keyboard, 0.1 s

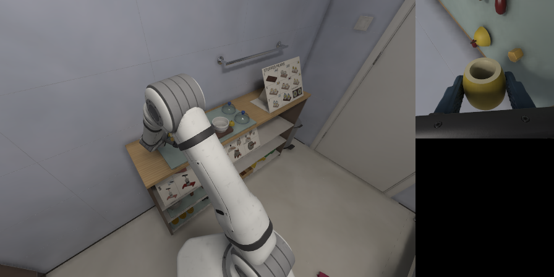R -210 578 647, 8 52 85, -31 82 -47, 54. Camera 1472, 0 70 71, 100 0 0

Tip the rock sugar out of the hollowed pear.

> d2 s4 q2 l3 x2
